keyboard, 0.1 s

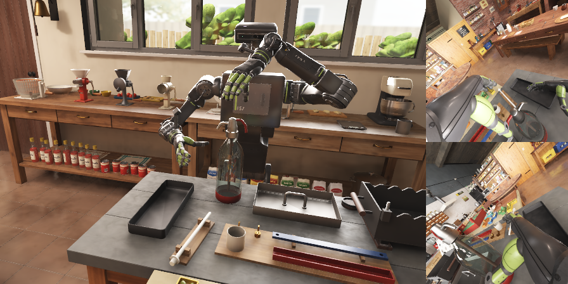R -30 368 973, 91 18 -37, -38 1 -93, 96, tips 15 -36 106, 21 130 107, 4 130 109, -13 131 104, -31 125 83. L 83 157 932, -18 98 -7, 65 18 74, 96, tips 15 12 123, 21 -106 124, 4 -106 125, -13 -107 122, -28 -104 102. Base. Camera 540, 1 32 95, 100 -4 0

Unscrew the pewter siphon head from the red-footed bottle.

R> d1 f1 L> a1 f10 w1 k2 e2 l1
